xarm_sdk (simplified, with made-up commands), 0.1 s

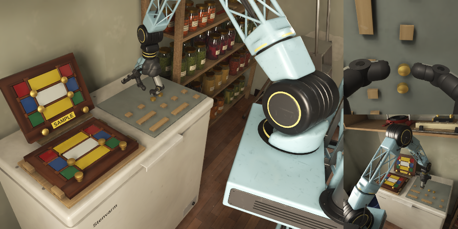R 652 -356 939, 5 -1 -100, 96 -27 5, 28, tips 0 -26 158, 30 124 157, 0 25 160, -30 125 157. Base. Camera 141 690 1649, 28 -76 -58, -93 -37 4
arm.set_servo_cartesian([652.3, -355.5, 938.8, 176.9, -0.3, 74.5])
arm.set_gripper_position(154)
arm.move_thumb(0.0, -26.4, 157.6)
arm.move_index(30.3, 124.5, 157.2)
arm.move_middle(0.0, 24.5, 160.1)
arm.move_ring(-30.3, 124.6, 157.0)
base.move(0.0, 0.0, 0.0)

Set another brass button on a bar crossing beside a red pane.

arm.set_servo_cartesian([643.2, -418.5, 927.5, 176.9, -0.4, 74.5])
arm.move_thumb(0.0, -26.9, 157.5)
arm.move_index(30.3, 124.4, 157.4)
arm.move_middle(0.0, 24.6, 160.4)
arm.move_ring(-30.3, 125.2, 156.8)
